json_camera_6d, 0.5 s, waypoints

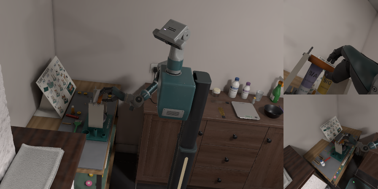R -244 16 1769, -94 27 21, -33 -82 -46, 29, tips 15 25 124, 24 69 125, 7 69 125, -10 40 64, -21 39 58. Base. Camera 1194, 10 -85 -52
{"arm": {"position": [-0.244, 0.016, 1.769], "rotation": [-0.049, 0.503, -0.863, -0.334, -0.822, -0.461], "gripper": 0.029, "thumb": [0.015, 0.025, 0.124], "index": [0.024, 0.069, 0.125], "middle": [0.007, 0.069, 0.125], "ring": [-0.010, 0.040, 0.064], "little": [-0.021, 0.039, 0.058]}, "base": [0.000, 0.000, 0.000]}

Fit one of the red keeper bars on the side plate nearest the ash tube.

{"arm": {"position": [-0.211, 0.000, 1.758], "rotation": [-0.049, 0.503, -0.863, -0.333, -0.823, -0.461], "gripper": 0.029, "thumb": [0.015, 0.025, 0.124], "index": [0.024, 0.069, 0.125], "middle": [0.006, 0.069, 0.125], "ring": [-0.010, 0.040, 0.066], "little": [-0.021, 0.039, 0.058]}, "base": [0.000, 0.000, 0.000]}
